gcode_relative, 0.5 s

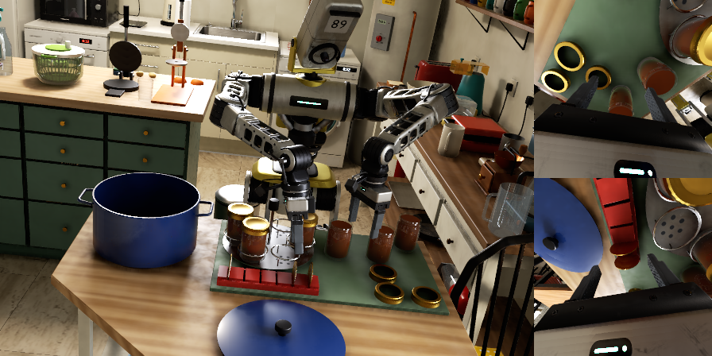R 615 -26 125, 20 15 -97, -98 -2 -21, 82. L 508 150 139, 0 0 -100, -87 -49 0, 83. Base. Camera 1859 -167 817, -92 4 -39, -1 99 12

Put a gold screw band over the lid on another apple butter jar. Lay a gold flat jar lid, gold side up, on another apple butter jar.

T1 G91 G1 X8.7 Y3.9 Z-18.7 A0.0 B-0.3 C-0.5 S81.7
T2 G91 G1 X23.7 Y59.2 Z-27.9 A0.1 B0.0 C49.4 S82.8
